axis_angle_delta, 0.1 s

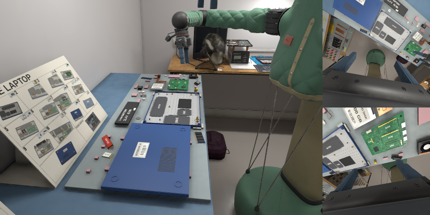R 593 -237 158, -7 29 -95, -46 -86 -23, 110. L 629 129 443, 0 0 -100, 0 -100 0, 110. Base. Camera 921 911 467, -15 -89 -44, -98 18 -1

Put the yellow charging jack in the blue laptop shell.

right position: 0.0 2.0 -0.3; rotation: -0.98 0.00 0.20 2.6
left position: 0.0 0.0 0.1; rotation: -0.40 -0.91 -0.02 0.1
base: 0.0 0.0 0.0
